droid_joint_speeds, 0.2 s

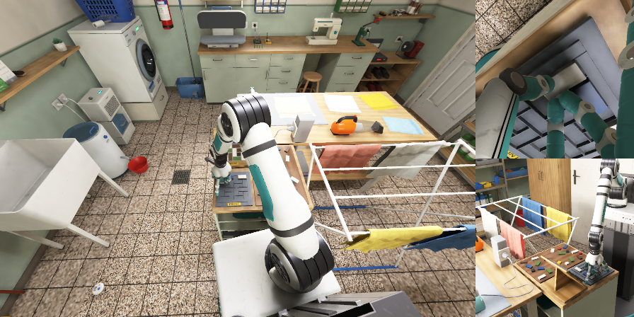R joints -14 46 105 0 28 116, 554 126 36, 0 0 -100, -20 -98 0, 12, tips 0 -14 146, 99 -32 140, 7 12 146, -7 12 145, -91 -30 144. Torso joints 805. Base. Camera 17 170 885, 61 -15 -78, -24 -97 0

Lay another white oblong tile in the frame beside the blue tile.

[-0.02, -0.07, 0.08, 0.00, -0.02, 0.02, 0.81, 0.000, -0.073, 0.020, 0.040, -0.013, -0.033, 0.041, 0.058, 0.016, -0.035, 0.051, 0.019, -0.059, -0.022, -0.043, 0.000, 0.000, 0.000, 0.00]
